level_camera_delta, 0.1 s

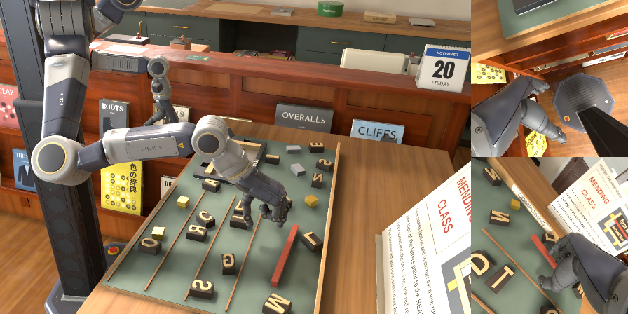R 81 570 692, 2 100 -8, 100 -3 -2, 32, tips 15 14 124, 15 79 125, 6 44 74, -10 40 66, -21 39 60. L -249 655 1224, -53 82 -19, -84 -54 2, 96, tips 15 12 123, 21 -106 124, 4 -106 125, -13 -107 122, -28 -104 102. Base. Camera 645, 1 51 86, 100 -3 0

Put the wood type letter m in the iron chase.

R505502440503521499499t499500500i500500500m500500500r500500500l500500500 B500500500
